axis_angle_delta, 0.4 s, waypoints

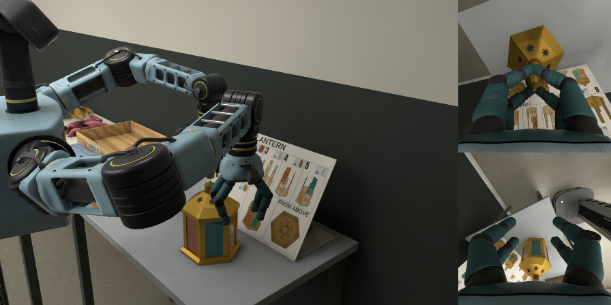R 428 -292 271, 0 0 -100, -98 18 0, 55, tips 18 -36 131, 19 36 131, -19 36 131, -19 -36 131. L 481 -6 248, 0 0 -100, 1 100 0, 0, tips 20 2 128, 19 -7 130, -19 -4 128, -19 5 129. Base. Camera 61 -1004 704, 40 84 -35, 90 -43 1

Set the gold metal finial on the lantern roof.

right position: 0.0 0.0 0.0; rotation: -1.00 0.05 0.02 0.1; gripper: 5.6; thumb: 0.0 0.0 0.0; index: 0.0 0.1 0.0; middle: 0.0 0.0 0.0; ring: 0.0 0.0 0.0
left position: 0.0 0.0 -1.1; thumb: -0.2 -2.6 -2.1; index: 0.0 4.2 -3.9; middle: 0.0 3.8 -3.6; ring: 0.0 -4.0 -3.8
base: 0.0 0.0 0.0
